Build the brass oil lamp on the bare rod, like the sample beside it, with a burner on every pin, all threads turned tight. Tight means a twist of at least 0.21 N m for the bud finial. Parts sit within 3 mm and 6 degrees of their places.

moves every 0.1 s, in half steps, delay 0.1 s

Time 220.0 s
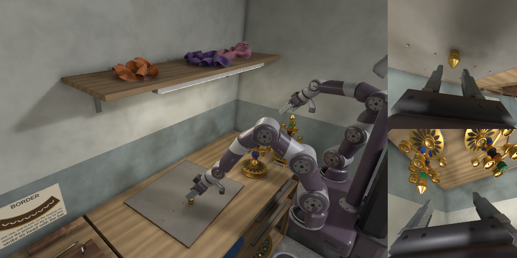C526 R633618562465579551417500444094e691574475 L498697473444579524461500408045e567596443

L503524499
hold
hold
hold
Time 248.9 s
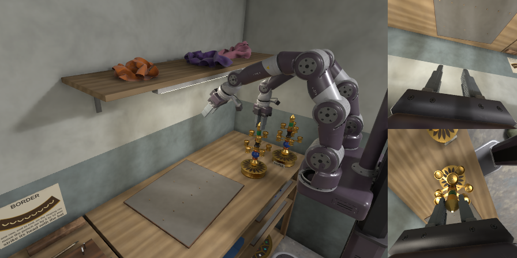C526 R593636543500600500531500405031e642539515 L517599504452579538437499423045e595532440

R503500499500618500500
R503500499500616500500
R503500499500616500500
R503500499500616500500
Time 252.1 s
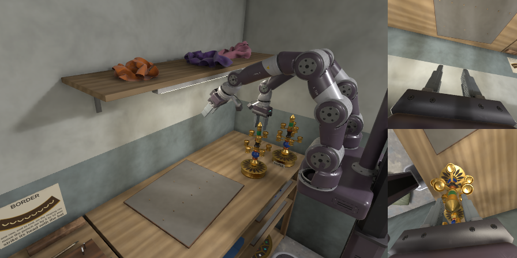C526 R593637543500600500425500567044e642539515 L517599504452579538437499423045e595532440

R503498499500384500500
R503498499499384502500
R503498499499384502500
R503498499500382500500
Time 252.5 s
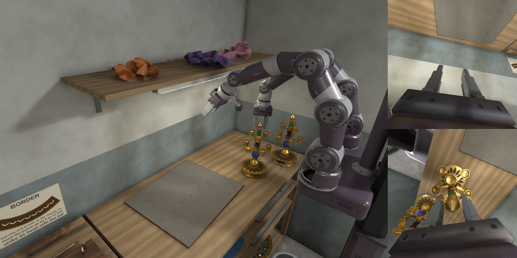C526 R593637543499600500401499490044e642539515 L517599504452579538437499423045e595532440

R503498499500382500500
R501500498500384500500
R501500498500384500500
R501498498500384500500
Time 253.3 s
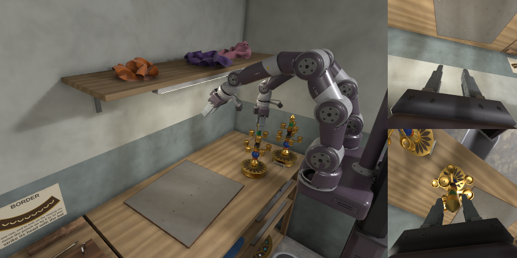C526 R593637543500600500520500402044e642539515 L517599504452579538437499423045e595532440

R501498498499384502500
R503498499500384500500
R503498499500382500500
R503498499500384500500
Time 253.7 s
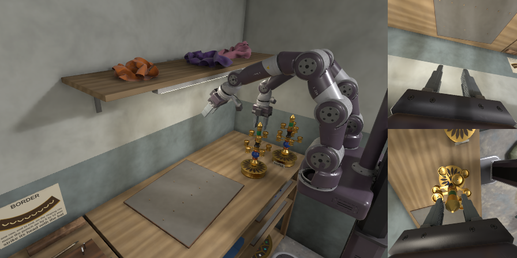C526 R593637543500600500586500449044e642539515 L517599504452579538437499423045e595532440

R503498499499384502500
R501498498499384502500
R501498498499384502500
R504500498500384500500
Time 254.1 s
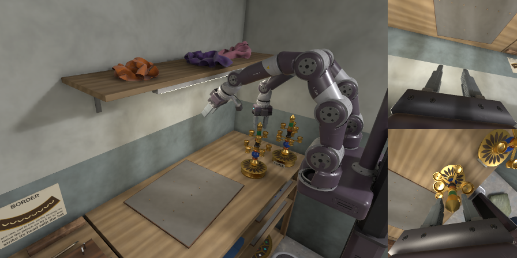C526 R593637543500600499596500529044e642539515 L517599504452579538437499423045e595532440

R503500499502390501500
R503498499502430501500
R501498498499474502500
hold
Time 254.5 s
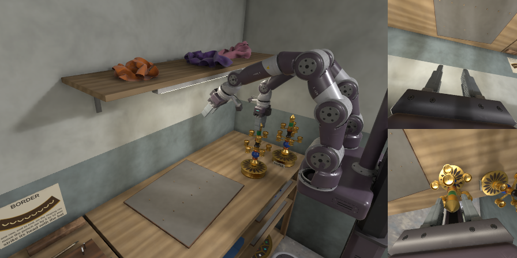C526 R593637543500600500568500573044e642539515 L517599504452579538437499423045e595532440

R503498499500500500500
R503498499
hold
R501498498500500500460
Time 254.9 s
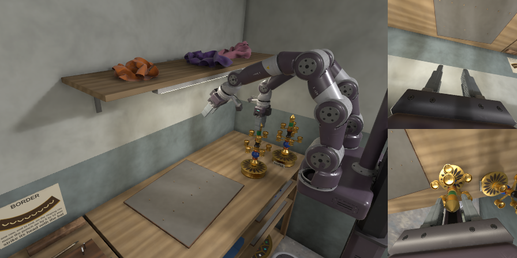C526 R593637543500600500568500573044e642539515 L517599504452579538437499423045e595532440

R503498499500500500460
R503498499500500500469
hold
R503498499500508500500
R503498499500546500500
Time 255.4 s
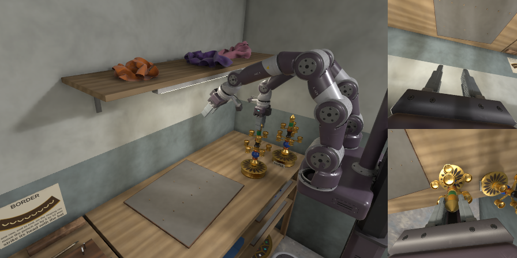C526 R593637543500600500569500572031e642539515 L517599504452579538437499423045e595532440

R503498499500590500500
R503498499500612500500
R503498499500612500500
R503498499500586500500
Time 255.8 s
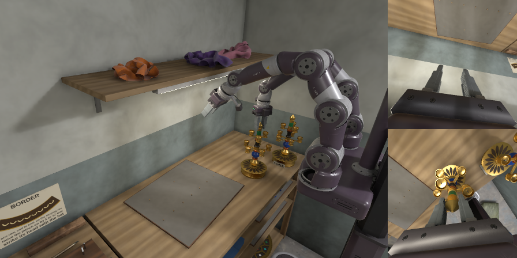C526 R593637543500600500599500510031e642539515 L517599504452579538437499423045e595532440

R503498499500558500500
R503498499500542500500
R503498499500538500500
R503498499501538498500
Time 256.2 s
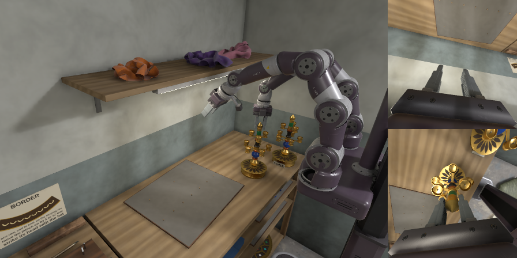C526 R593637543500600500597500474031e642539515 L517599504452579538437499423045e595532440

R503498499501544498500
R503498499500570500500
R503498499500598500500
R503498499500612500500
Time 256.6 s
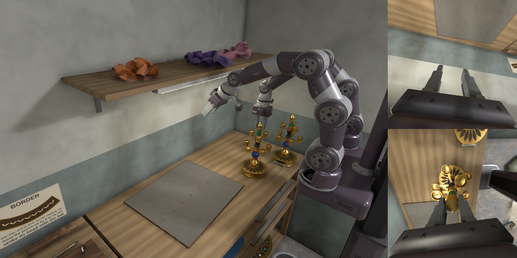C526 R593637543500600500574500432031e642539515 L517599504452579538437499423045e595532440

R503498499500610500500
R503498499498586499500
R503498499498558499500
R503498499498542499500
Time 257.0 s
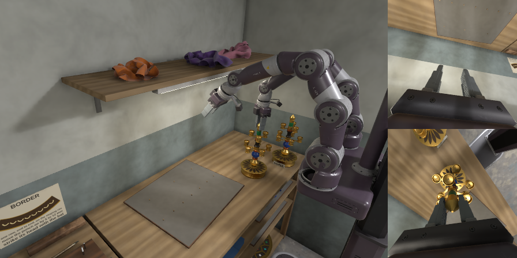C526 R593637543500600500520500402031e642539515 L517599504452579538437499423045e595532440

R503498499498538499500
R503498499498538499500
R503498499500544500500
R503498499500570500500
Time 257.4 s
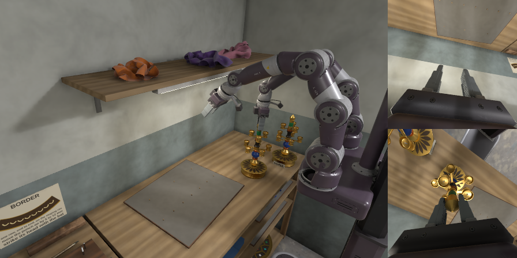C526 R593637543500600500491500400031e642539515 L517599504452579538437499423045e595532440

R503498499500598500500
R503500499500612500500
R503500499500616500500
R503500499500616500500
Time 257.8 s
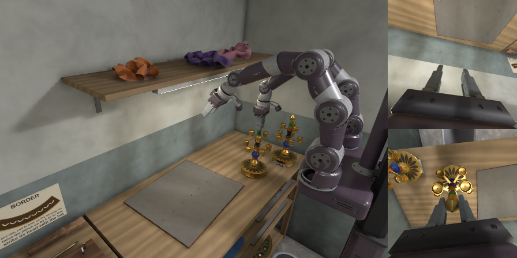C526 R593637543500600500426500433031e642539515 L517599504452579538437499423045e595532440

R503500499500612500500
R503500499498586499500
R503500499498558499500
R503498499501542498500
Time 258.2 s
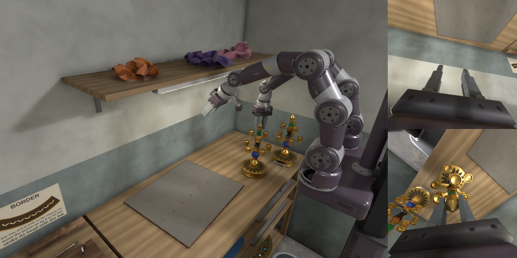C526 R593637543500600500401499489031e642540515 L517599504452579538437499423045e595532440

R503498499501540498500
R503498499501538498500
R503500499500542500500
R503500499501568498500
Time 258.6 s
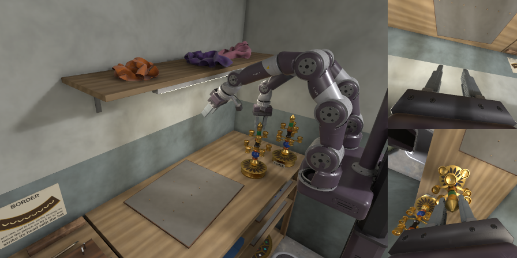C526 R593637543499600500402499518031e642540515 L517599504452579538437499423045e595532440

R503500499501598498500
R503500499498612499500
R503500499498616499500
R503500499498618499500
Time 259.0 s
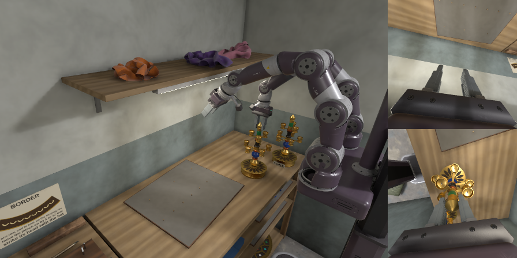C526 R593637543499600500441500581031e642540515 L517599504452579538437499423045e595532440

R503500499499616497500
R503500499499616497500
R503500499498610499500
R501500498500572500500
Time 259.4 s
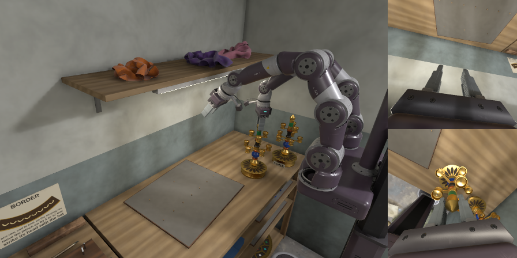C526 R593637543500600500518500598031e642540515 L517599504452579538437499423045e595532440

hold
hold
hold
R503500499500500500513
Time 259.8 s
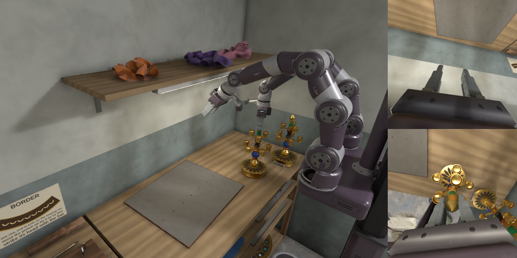C526 R593637543500600500530500595031e642540515 L517599504452579538437499423045e595532440

hold
hold
hold
R501496498500492500500
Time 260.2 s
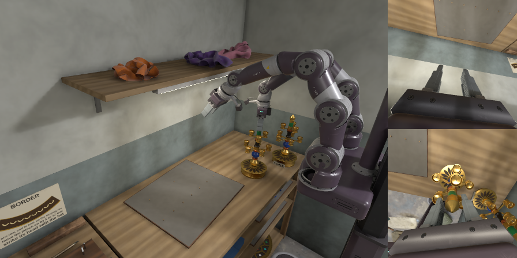C526 R593637543500600500530500595044e642540515 L517599504452579538437499423045e595532440

R501496498499454502500
R501498498499412502500
R503500499500388500500
R503498499500384500500
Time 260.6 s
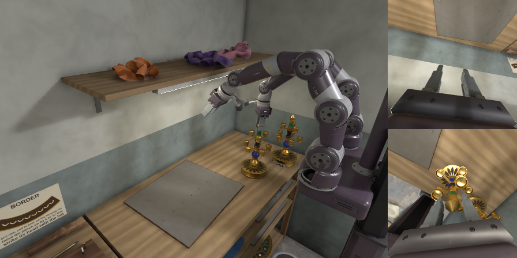C526 R593637543500600500478500598044e642540515 L517599504452579538437499423045e595532440

R503498499499384502500
R503498499499384502500
R503498499500384500500
R501498498500384500500
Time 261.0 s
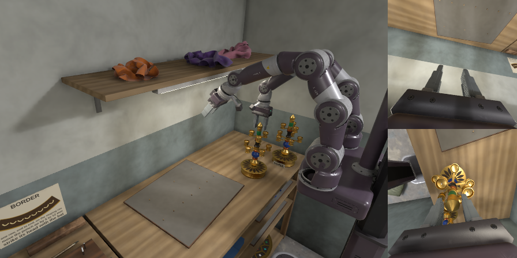C526 R593637543500600500413500550044e642540515 L517599504452579538437499423045e595532440

R501500498500384500500
R501500498499384502500
R503498499499382502500
R503498499500384500500
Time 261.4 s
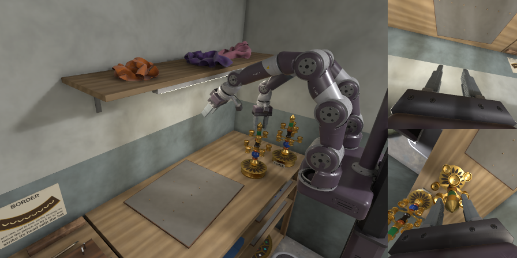C526 R593637543500600500405500469044e642540515 L517599504452579538437499423045e595532440

R503498499500384500500
R501498498500384500500
R503498499500384500500
R503498499500386500500
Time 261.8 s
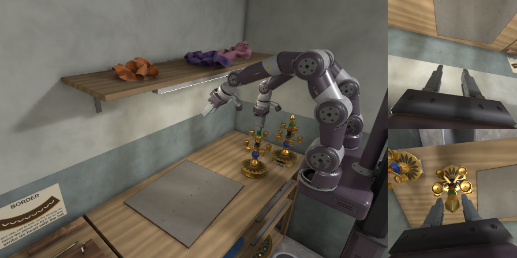C526 R593637543500600500460500408044e642540515 L517599504452579538437499423045e595532440

R503498499500386500500
R501500498500384500500
R501500498499384502500
R503498499499384502500
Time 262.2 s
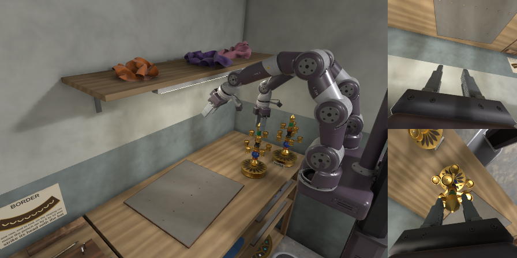C526 R593637543500600500540500408044e642540515 L517599504452579538437499423045e595532440

R503498499500384500500
R503498499500382500500
R501498498500384500500
R501498498499384502500
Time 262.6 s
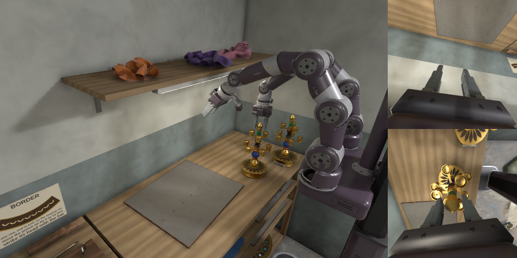C526 R593637543500600500595500468044e642540515 L517599504452579538437499423045e595532440

R501498498499384502500
R503498499501384503500
R503498499502384501500
R503498499500390500500
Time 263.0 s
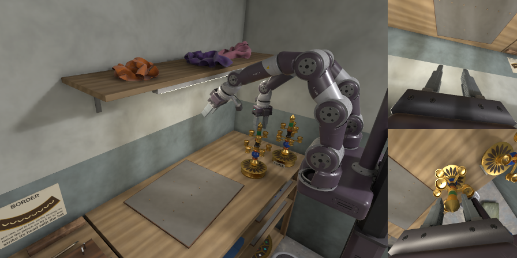C526 R593637543500600500587500549044e642540515 L517599504452579538437499423045e595532440

R503498499500430500500
hold
R501500498500496500500
R501500498
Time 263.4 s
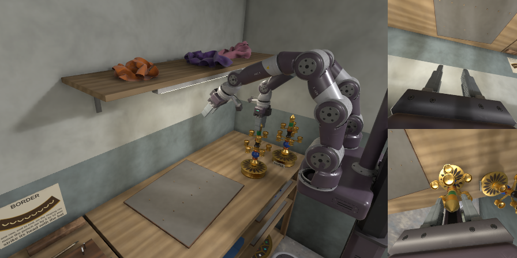C526 R593637543500600500568500573044e642540515 L517599504452579538437499423045e595532440

hold
R503498499499500502460
R503498499499500502460
R503498499500502500469
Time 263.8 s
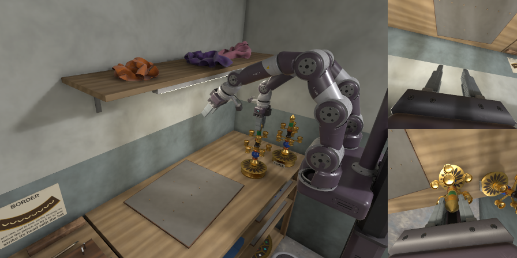C526 R593637543500600500568500574031e642540515 L517599504452579538437499423045e595532440

hold
R503498499500508500500
R503498499500546500500
R503498499500588500500
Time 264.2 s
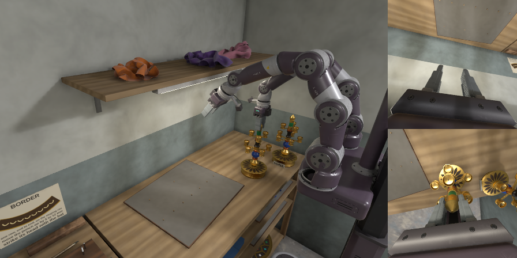C526 R593637543500600500577500564031e642540515 L517599504452579538437499423045e595532440

R503498499500610500500
R503498499501616498500
R503498499501616498500
R503498499501616498500
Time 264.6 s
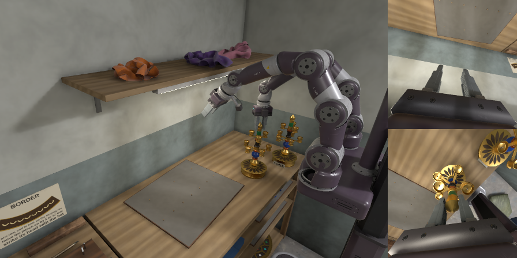C526 R593637543499600500599500489031e642540515 L517599504452579538437499423045e595532440

R503498499501616498500
R503498499501616498500
R503498499499616497500
R503498499498616499500
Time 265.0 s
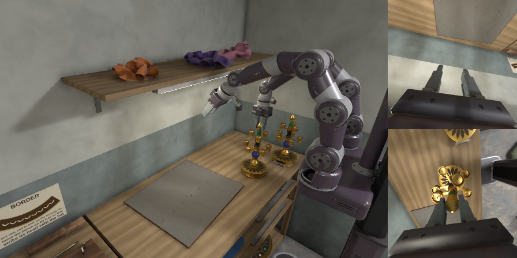C526 R593637543499600500559501419031e642540515 L517599504452579538437499423045e595532440

R503498499498618499500
R503498499498616499500
R503498499498614499500
R503498499498616499500
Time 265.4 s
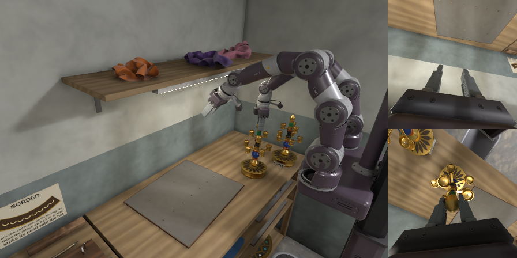C526 R593637543500600500479500402031e642540515 L517599504452579538437499423045e595532440

R503498499498616499500
R503498499498618499500
R503498499500616500500
R503498499500616500500
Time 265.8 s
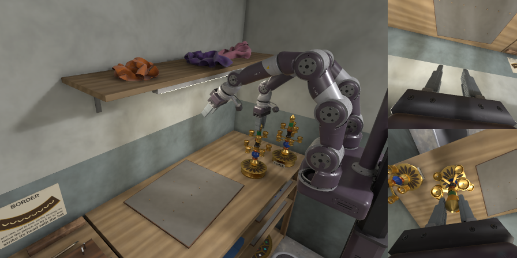C526 R593637543500600500414500450031e642540515 L517599504452579538437499423045e595532440

R503498499500616500500
R503498499500612500500
R503498499500584500500
R503498499501556498500
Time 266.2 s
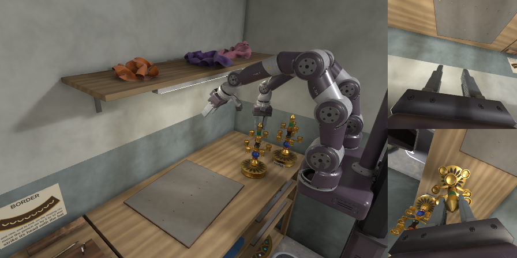C526 R593637543500600500402500522031e642540515 L517599504452579538437499423045e595532440

R503498499501542498500
R503498499501538498500
R503498499500538500500
R503498499500544500500
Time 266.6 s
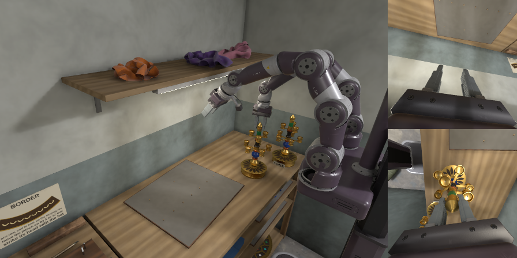C526 R593637543500600500413500549031e642540515 L517599504452579538437499423045e595532440

R503498499500570500500
R503498499500596500500
R503498499501612498500
R503498499499616497500
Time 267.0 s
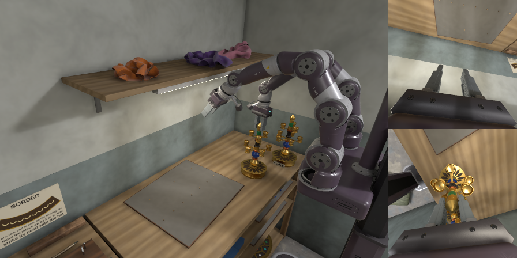C526 R593637543500600500458500591031e642540515 L517599504452579538437499423045e595532440

R503498499498616499500
R501498498500610500500
R501498498500570500500
R503498499500528500500
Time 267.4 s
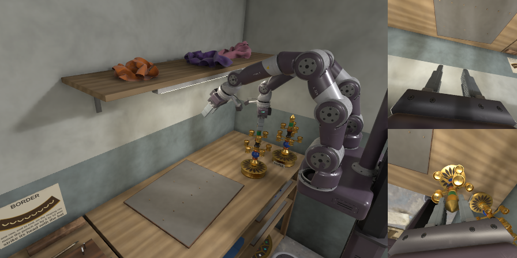C526 R593638543500600500527500596031e642540515 L517599504452579538437499423045e595532440

hold
hold
hold
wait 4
R503498499500500500513
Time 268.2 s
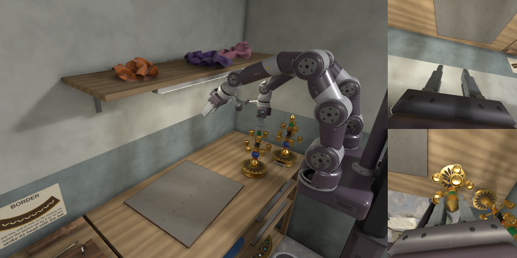C526 R593638543500600500530500596031e642540515 L517599504452579538437499423045e595532440

hold
hold
R503498499
R503498499500478500500
R503498499500438500500
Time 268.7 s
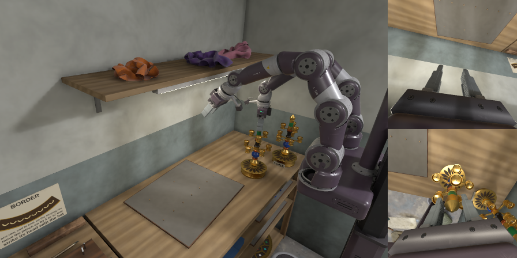C526 R593637543500600500528500596044e642540515 L517599504452579538437499423045e595532440

R503498499500408500500
R501498498499398502500
R501498498499398502500
R503498499500398500500
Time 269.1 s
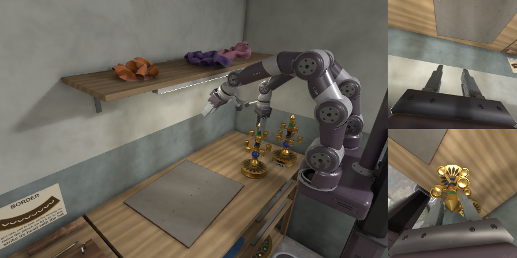C526 R593637543500600500466500594044e642540515 L517599504452579538437499423045e595532440

R503498499500398500500
R501498498500398500500
R501498498500398500500
R503498499500398500500
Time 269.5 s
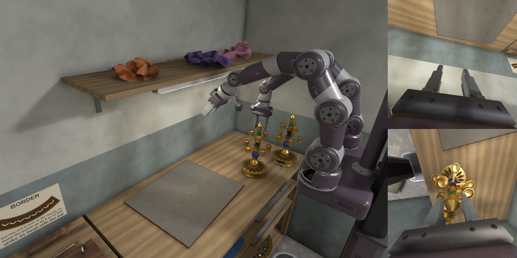C526 R593637543500600500412500547044e642540515 L517599504452579538437499423045e595532440

R503498499499398502500
R503500499497398501500
R503500499500398500500
R501498498500398500500
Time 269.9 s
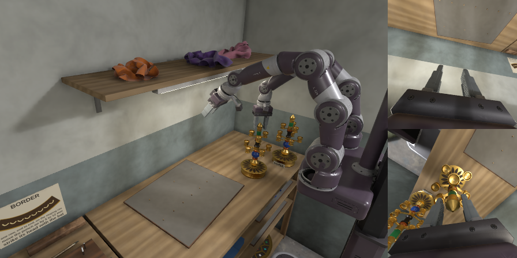C526 R593637543500600499403500476044e642540515 L517599504452579538437499423045e595532440

R501498498500398500500
R501498498500398500500
R503498499500420500500
R503498499500458500500
